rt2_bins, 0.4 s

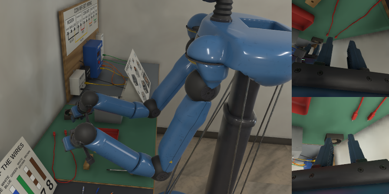R 629 -40 105, 47 -44 -77, 68 73 0, 34. L 552 209 135, 48 -52 -71, 73 68 0, 34. Base. Camera 174 993 805, 10 -88 -46, -99 -14 6

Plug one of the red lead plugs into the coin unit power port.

0 128 128 116 128 128 128 163 128 128 117 128 128 128 164 128 128 128
